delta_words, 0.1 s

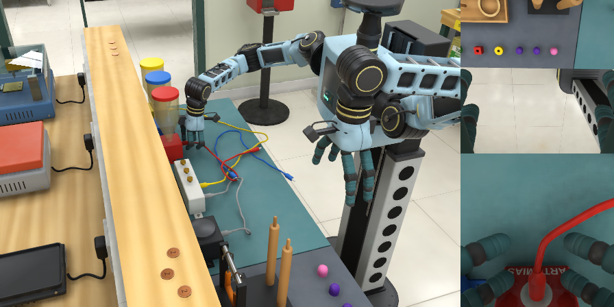R -133 871 1290, -15 99 -5, 31 0 -95, 39, tips 19 -27 112, 19 28 112, -19 28 112, -19 -28 112. L 218 523 676, 0 100 0, -32 0 95, 112, tips 19 66 131, 19 -66 131, -19 -66 131, -19 66 131. Base. Camera 1690, 0 57 82, 100 -1 0

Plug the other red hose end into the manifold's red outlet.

R right 15 up 28 away 1 cw 4 tipright 1 close 1t500500500i500500500r500500500 L right 0 B500500500
